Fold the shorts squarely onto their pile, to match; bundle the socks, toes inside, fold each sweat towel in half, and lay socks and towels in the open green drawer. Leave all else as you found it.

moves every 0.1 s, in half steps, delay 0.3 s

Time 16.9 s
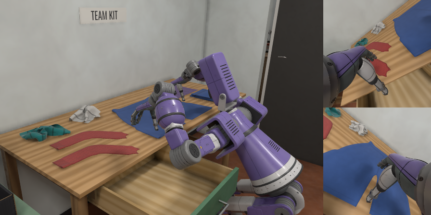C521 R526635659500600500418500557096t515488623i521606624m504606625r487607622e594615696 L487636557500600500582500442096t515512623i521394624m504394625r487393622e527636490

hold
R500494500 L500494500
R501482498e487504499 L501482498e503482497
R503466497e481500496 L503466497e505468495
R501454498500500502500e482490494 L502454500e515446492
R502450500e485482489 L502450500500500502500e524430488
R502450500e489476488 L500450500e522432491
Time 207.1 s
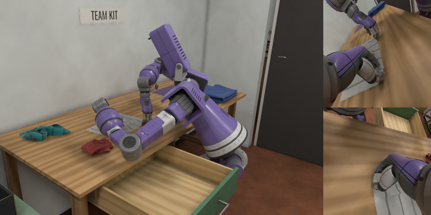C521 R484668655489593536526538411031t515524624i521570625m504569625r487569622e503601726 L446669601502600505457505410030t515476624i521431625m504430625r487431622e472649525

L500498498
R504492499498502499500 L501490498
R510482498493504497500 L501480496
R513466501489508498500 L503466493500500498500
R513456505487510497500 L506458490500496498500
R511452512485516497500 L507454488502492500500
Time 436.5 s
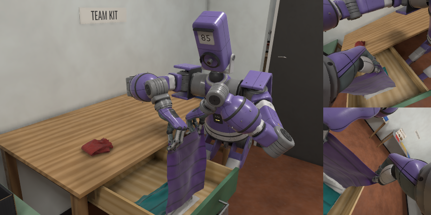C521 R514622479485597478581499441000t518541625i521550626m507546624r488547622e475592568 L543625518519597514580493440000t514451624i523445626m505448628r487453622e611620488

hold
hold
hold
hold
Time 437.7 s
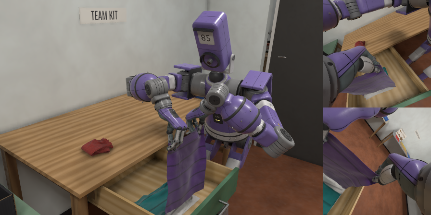C521 R514622479485597478581499441000t518541625i521550626m507546624r488547622e475592568 L543625518519597514580493440000t514451624i523445626m505448628r487453622e611620488

R498506500 L498508500
R496512501 L496516501
R495522503 L495526503
R493526506502500501500 L491530506
R489530507 L489532507
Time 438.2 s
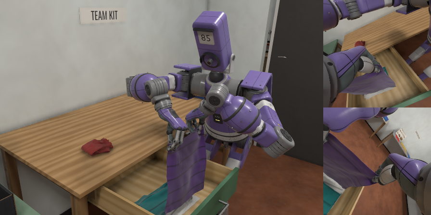C521 R514623479485597478581499441000t518541625i521550626m507546624r488547622e474593568 L543626518519597514580493440000t514451624i523445626m505448628r487453622e611620488

R487530507 L488534509
R486528509 L486532509
R484528512 L484530512500500498500
R481528515 L481528515
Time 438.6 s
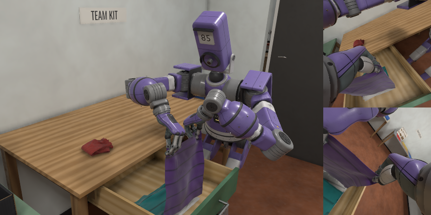C521 R512629481485597479581500441000t518541625i521550626m507546624r488547622e473596570 L540633520519597514580493440000t514451624i523445626m505448628r487453622e610624490

R479526515 L479526515
R479524515e485508522 L479524515
R479524515 L479524515
R479522515 L479524515
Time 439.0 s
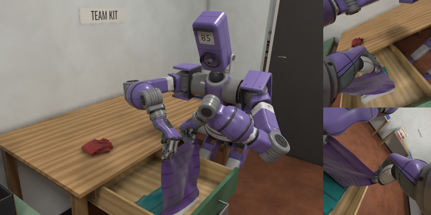C521 R508636484485597479581500441000t518541625i521550626m507546624r488547622e470600573 L536640523520597514580492440000t514451624i523445626m505448628r487453622e608627491

R477524516 L479522517
R477524516 L477522518
R477524518 L477522518500500498500
R477522516 L479522515
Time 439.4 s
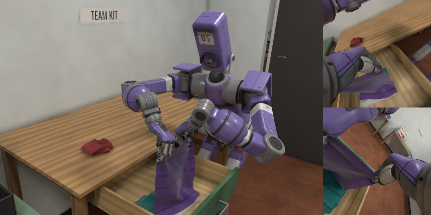C521 R504640487485597479581500441000t518541625i521550626m507546624r488547622e467602577 L532644526520597514580492440000t514451624i523445626m505448628r487453622e604630492

R477524516 L479524515
R479524515 L479524515
R479524515 L479524517
R479524515 L479524515
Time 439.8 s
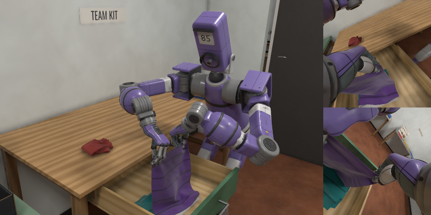C521 R499646491485597479581500441000t518541625i521550626m507546624r488547622e465605582 L527649530521597514580492440000t514451624i523445626m505448628r487453622e600632494

R479526515 L479526517
R479524515 L479524515
R479524515 L479524515
R479524515e492508520 L479524515
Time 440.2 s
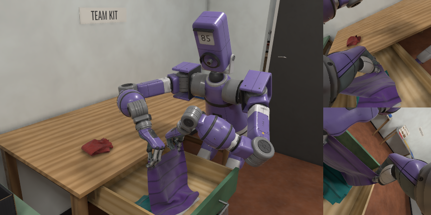C521 R495650493485597479581500441000t518541625i521550626m507546624r488547622e463608586 L523654533521597514580492440000t514451624i523445626m505448628r487453622e597635496

R479524515e492504518 L479524515e485504506
R477526516 L479524515
R479524515 L479522515
R479524515 L479524517
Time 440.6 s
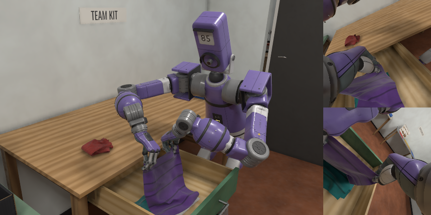C521 R490656497485597479581500441000t518541625i521550626m507546624r488547622e462610590 L518660536521597514580491440000t514451624i523445626m505447628r487453622e593637498

R479524515 L479524517
R482520512 L482520512
R488514509 L488514509
R495506503 L495506505
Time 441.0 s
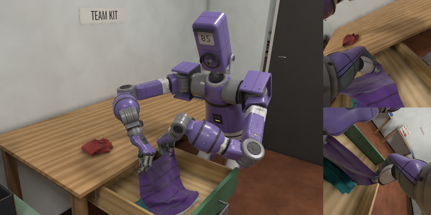C521 R486660500485597479581500441000t518541625i521550626m507546624r488547622e461613594 L514664539521597514580492440000t514451624i523445626m505448628r487453622e590639500

hold
L500500500
hold
hold
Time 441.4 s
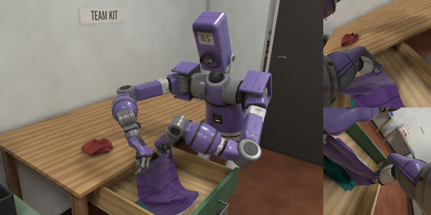C521 R484662501485597479581500441000t518541625i521550626m507546624r488547622e460613595 L512666540520597514580492440000t514451624i523445626m505448628r487453622e588640501

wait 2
R503504497500500502500 L505504497
R507508494503500503500 L509508494
R512512491503502505500 L514510489500500502500
R516516488503502505500 L519514485501500504500
R516518488503502505500 L521516485
R518518488504502507500 L521518485500498502500
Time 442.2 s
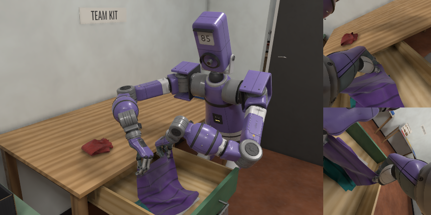C521 R486664500482597481581503441000t518541625i521550626m507546624r488547622e461614593 L514667539520597514580492440000t514451624i523445626m505448628r487453622e591640501

R515516486504502507500 L520516487503498503500
R517518486506502507500 L522516487
R516520488506504507500 L521518485502500501500
R516518488504502507500 L519518485502500501500
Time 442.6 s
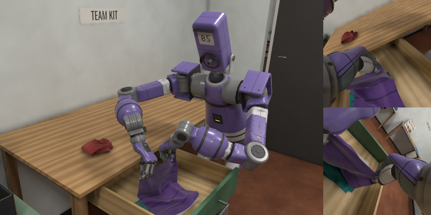C521 R489667497478596484580508440000t518541625i521550626m507546624r488547622e463614589 L518670536517597515580495441000t514451624i523445626m505448628r487453622e597642500

R514516489503502505500 L520518487503500503500
R516518490503502505500e511496477 L520518487
R514520491506502507500 L519518485500498502500
R514518489504502507500 L518520488500498502500
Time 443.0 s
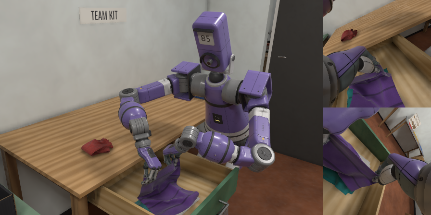C521 R492672495473596488578514439000t518541625i521550626m507546624r488547622e465615584 L523675533515597517580498440000t514451624i523446626m505448628r487453622e604644500

R510516491503502505500 L516516490
R507512494503502503500 L511512493502500501500
R503506497 L505506495
hold
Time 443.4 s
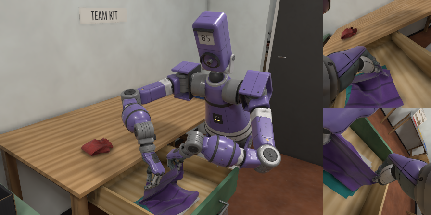C521 R495675493469595491576519438000t518541625i521551626m507546624r488547622e468614580 L526678530514598517581499441000t514451624i523446626m505448628r487452622e609645501

hold
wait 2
R501504498500500502500 L504502499
R507508494 L507506496500500502500
R513514493503500503500 L513512493
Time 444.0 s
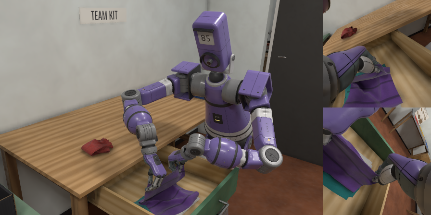C521 R495676493468595492576520438000t518541625i521551626m507546624r488547622e468615579 L527679530513597518581500441000t514451624i523446626m505448628r487452622e610646501

R514518491503502505500 L517514492
R516520490503502505500 L519514492502498501500
R516520490503502505500 L518516490
R516520490503502505500 L516516490
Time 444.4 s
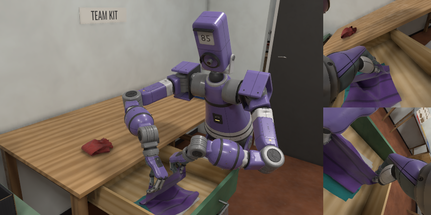C521 R498679491466594494575523438000t518541625i521551626m507546624r488547622e470616576 L529681528512598518581501441000t514451624i523446626m505448628r487452622e613646501

R514520491504502507500 L516518490500500502500
R514520491503502505500 L517518492
R514520491503500505500 L517518492502498501500
R514522491503500505500 L516518490502498501500
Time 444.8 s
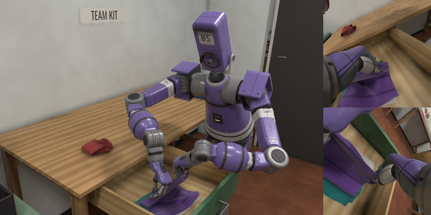C521 R501683490462593496573527438000t518541625i521551626m507546624r488547622e474617572 L532684526511597519581502442000t514451624i523446626m505448628r487452622e618647502

R513522493503502505500 L514518491
R513524493503502505500 L515518492500500502500
R513524493503502503500 L515518492
R511524493503502503500 L515518492502500501500
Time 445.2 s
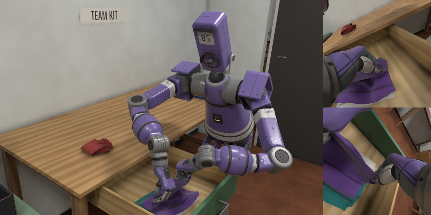C521 R504687488459591499572532438000t518541625i521551626m507546624r488547622e477619568 L536688525510597521582504442000t514451624i523446626m505448628r487452622e622648503

R511524493503500503500 L515520492
R511522493503500505500 L515520492500498502500
R511522493 L513520493
R509520494503502503500e516502488 L511516495500500502500
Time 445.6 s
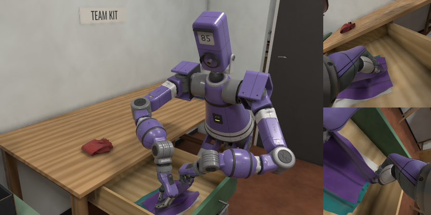C521 R506692487457590502570535438000t518541625i521551626m507546624r488547622e481621565 L538692523509597522581506442000t514451624i523446626m505448628r487452622e625648504

R505514497 L507512496
R501508498
hold
hold
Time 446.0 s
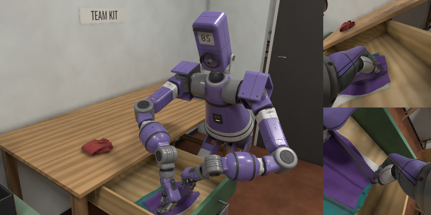C521 R508696486455589504569538438000t518541625i521551626m507546624r488547622e485622562 L541695522507597522582507442000t514451624i523446626m505448628r487452622e627649505

hold
Rt501530485i498481491m498494496r500502500 Lt505473486i497519491m500513492r500499500
Rt499512494i499496498m498505500r499511501 Lt503493496i498505497m499501496r499490501
Rt497490500i500514500m499519502r499520501 Lt502514500i499489499m500486497r499481500
Rt497481501i500519500m499522502r500521500 Lt502524501i499489499m501482498r500481499
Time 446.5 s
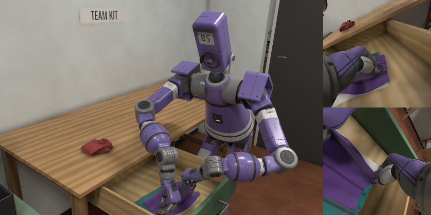C521 R508696486455589504569538438000t518541625i521551626m506545624r488547622e485622562 L541695522507597522582507443000t514451624i522446626m504448628r487452622e627649505

Rt498479501i500519499m499517500 Lt503527501i499484499m501485498r501486499
Rt499488500i500510499m499511500 Lt500518501i500490500
Ri500503500m500505500 Lt500507500i500495500m500498500
hold
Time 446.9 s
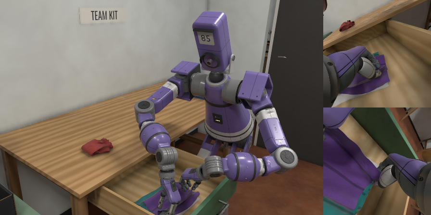C521 R508696486455589504569538438030t515523625i521570625m504567625r487570622e485622562 L541695522507597522582507443029t516474624i521431625m504429625r487430622e628649505

Rt500501500i500499500 Li500501500
hold
hold
hold
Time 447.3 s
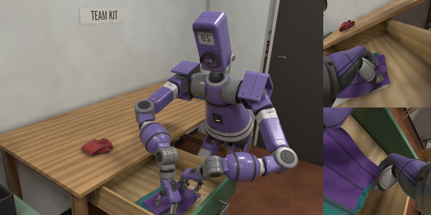C521 R508696486455589504569538438033t515523624i521571625m504571625r487571622e485622562 L541695522507597522582507443034t515478624i521429625m504429625r487428622e628649505

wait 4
R503498497 L502500500
R507498494 L507498496500500498500
R514496491 L512496491499500496500
R520494487 L518494488496502493500
R523490484 L520490487494502493500
R523484484 L520486487494502491500
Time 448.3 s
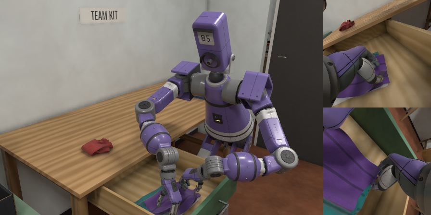C521 R510696484455589504569538438033t515523624i521571625m504571625r487571622e486622561 L543695520509597521582505442034t515478624i521429625m504429625r487428622e628648505

R520480487 L518482490496502493500
R516476488498500500500 L516478490497502495500
R512476491 L511474493497500497500
R509472494 L509472496
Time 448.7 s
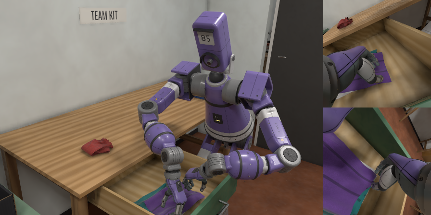C521 R514692481455589504569538438033t515523624i521571625m504571625r487571622e490621558 L547692518515597517581498441034t515478624i521429625m504429625r487428622e630646503

R507470496500500498500 L507472496499502496500
R505468497497500497500 L504470499
R502470500 L502470500
R498470500498498499500 L502472501
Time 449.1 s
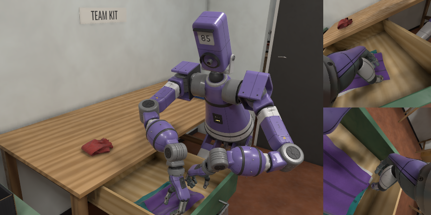C521 R516687480455589503569537438033t515523624i521571625m504571625r487571622e490619557 L549687517517597516581496441034t515478624i521429625m504429625r487428622e631643501

R498470500499498496500e488480503 L500472502
R499470502499498496500 L499470502
R499468502497500497500 L499470502
R499470502497500497500 L499472504e498484490
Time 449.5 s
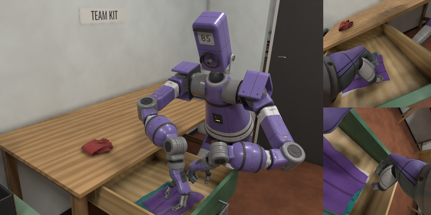C521 R516681480457590501570535438033t515523624i521571625m504571625r487571622e487616558 L549681517517597516580495440034t515478624i521429625m504429625r487428622e631641500

R497468503 L497470505
R495470505499498496500 L495470503
R493474506 L495474503
R495480505 L495480503
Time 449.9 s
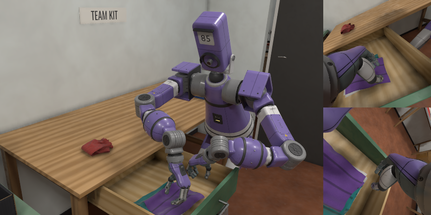C521 R516674480459591499571532437033t515523624i521571625m504571625r487571622e485612559 L549674518517597516580495440034t515478624i521429625m504429625r487428622e630638498

R499486502498500499500 L497488503
hold
R498500500500500500500
hold
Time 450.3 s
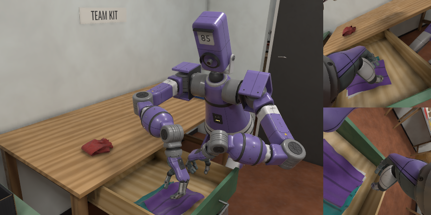C521 R515670481460592498572530437033t515523624i521571625m504571625r487571622e482611561 L548670518517597516580495440034t515478624i521429625m504429625r487428622e629637497

hold
R492482508501500496500t500494500i500506500m500506500r500506500 L503492497498500500500t500506500i500494500m500494500r500494500
R479462517500502492500t500488500i500511500m500511500r500511500 L505482495t500512500i500488500m500488500r500488500
R464440529499504488500t500484500i500516500m500515500r500516500 L508470490496500501500t500516500i500484500m500484500r500487500
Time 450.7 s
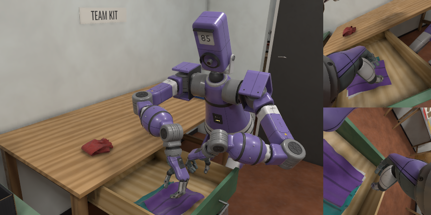C521 R515670481460592498572530438033t515523624i521571625m504571625r487571622e482611561 L548670518517597516580495440034t515478624i521429625m504429625r487428622e629637497

R452430540500506484500t500482500i500517500m500517500r500515500 L509464488495500503500t500518500i500483500m500483500r500484500
R439432549502508481500t500482500i500515500m500517500r500517499e445474562 L511462485t500518500i500483500m500483500r500482500
R431446557502508481500t501484499i500514500m500518500r500518499e445480572 L511464485497500503500t500516500i500483499m500483500r500481499
R426460562500510484500t500487499i500510500m500513500r500512500 L509470486496500501500t500512499i500488499m500487500r500487499
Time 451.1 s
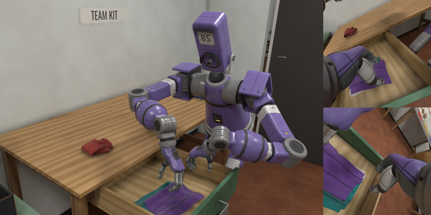C521 R509659487468595499573524436065t515507625i521587625m504587625r487587622e475607568 L549664516516598513580495441067t515494624i521412625m504412626r487413622e630634496

R425470567499510488500r500507500 L507474488496500501500r500493499
R424476569500510490500i500504499r500503500 L507478488
R424478571500510490500i500503499m500501500 L507478488499500502500t500501500
R424484571500510490500e471498587 L506482488499500502500
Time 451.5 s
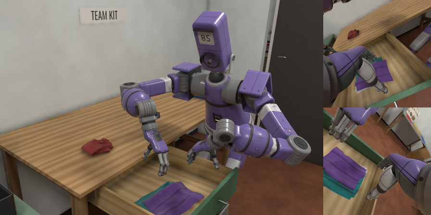C521 R494650500479598500571515431096t515489623i521603625m504605626r487605622e464605584 L551658514515598511580494441096t515511623i521395625m504394626r487394621e632631495

R426486569500510490500e477492585 L506484488496500501500
R424490571500510490500 L506484488
R424492571500510490500 L506484490499500502500
R422496571500510492500 L506484490499500502500
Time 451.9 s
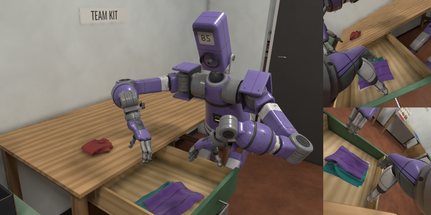C521 R478646515486599500566509426096t515488623i521605624m504606626r487606622e457604603 L552654511513599509581495441096t515512623i521396625m504394626r487394621e633629494

R424500571498510492500 L506484490497500503500
R424502573499510494500 L506484488
R427504574501512494500 L506486490498500500500
R428504572501512494500e506492560 L506486490498500500500
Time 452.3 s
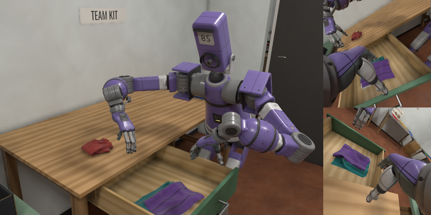C521 R461645532493600499561504421096t515488623i521606624m504606626r487606622e456605619 L554650508511599507581495441096t515512623i521396625m504394626r487394621e634627494

R426506572499512494500e507490556 L506486490497500503500
R425508575499510494500 L506486490497500503500
R427510576501510494500 L506486492
R429516574501510496500 L506488490498500500500
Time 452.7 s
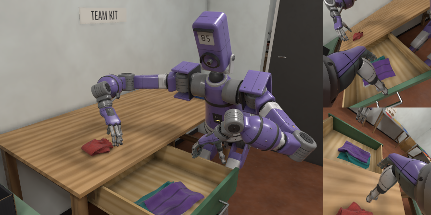C521 R448646545497600499555501416096t515488623i521606624m504606626r487606622e457604632 L555647507511599506581495441096t515512623i521396625m504394626r487394621e635625493

R434522569499510496500 L506488490498500500500
R448528557 L504490493
R462526540500504500500 L503492495
R480516521
